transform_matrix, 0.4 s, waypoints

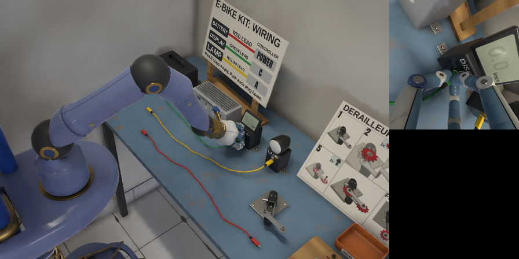R 655 -134 894, 74 2 -68, 37 -85 38, 2, tips 0 -13 146, 1 0 139, -12 7 146. Base. Camera -111 -826 1882, 46 57 -68, 79 -62 1
matrix: 0.564 0.372 0.737 0.655 0.529 -0.849 0.023 -0.134 0.634 0.377 -0.675 0.894; gripper: 0.002; thumb: 0.000 -0.013 0.146; index: 0.001 0.000 0.139; middle: -0.012 0.007 0.146
base: 0.000 0.000 0.000

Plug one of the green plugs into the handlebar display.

matrix: 0.570 0.385 0.725 0.638 0.536 -0.843 0.026 -0.128 0.622 0.374 -0.688 0.925; gripper: 0.005; thumb: 0.000 -0.015 0.146; index: 0.004 0.003 0.140; middle: -0.014 0.008 0.145
